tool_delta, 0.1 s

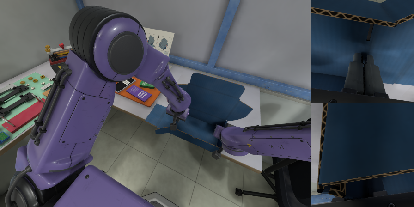R 321 543 304, 30 76 57, -88 -1 47, 14. L 116 551 385, 13 96 24, -88 0 47, 7. Base. Camera 576, 0 75 67, 100 0 0

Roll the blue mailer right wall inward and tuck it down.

R510493515501501501496 L502499509500502500499 B500500500
